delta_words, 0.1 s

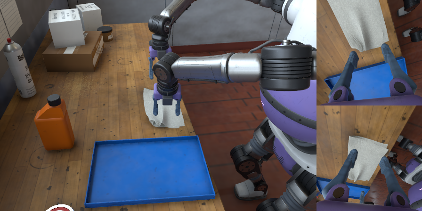R 9 551 954, 1 100 -7, 99 0 15, 60. L 30 563 719, 0 97 26, 100 0 -1, 63. Camera 645, 0 60 80, 100 0 0

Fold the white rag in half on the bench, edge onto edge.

R right 0 L left 2 down 9 away 4 tipaway 4 cw 7
